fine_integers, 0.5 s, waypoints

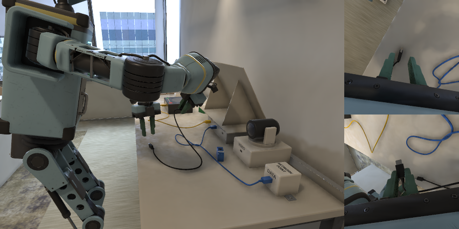R 475 -176 159, -25 53 -81, 25 -77 -58, 15. L 330 -161 65, 3 -12 -99, 96 28 0, 30. Base. Camera 199 -992 417, 26 91 -31, 96 -28 -1
47491,-17596,15865,-24970,-4264,2224,1490,32967,-16062,6508,18304,24294,-1197,2990,0,0,0

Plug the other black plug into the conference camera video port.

47493,-17604,15856,-24969,-4260,2217,0,33114,-16725,1539,18460,24056,-1276,2990,5,-1,1
